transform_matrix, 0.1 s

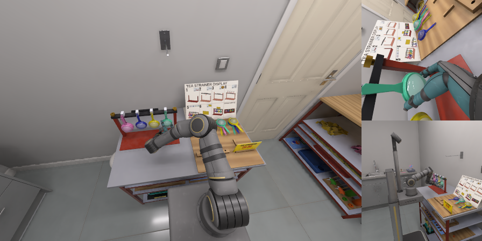R 562 163 942, 100 0 3, 2 -76 -65, 72, tips 13 -6 105, 17 78 107, 4 79 106. Base. Head -8 47. Camera 19 148 1554, 67 -9 -73, -14 -99 0
matrix: -0.024 0.023 0.999 0.562 -0.649 -0.761 0.002 0.163 0.760 -0.648 0.033 0.942; gripper: 0.072; thumb: 0.013 -0.006 0.105; index: 0.017 0.078 0.107; middle: 0.004 0.079 0.106
base: 0.000 0.000 0.000
head: -0.139 0.821

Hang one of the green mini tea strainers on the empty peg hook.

matrix: -0.025 0.023 0.999 0.562 -0.649 -0.761 0.002 0.163 0.761 -0.648 0.034 0.942; gripper: 0.073; thumb: 0.013 -0.005 0.105; index: 0.017 0.082 0.106
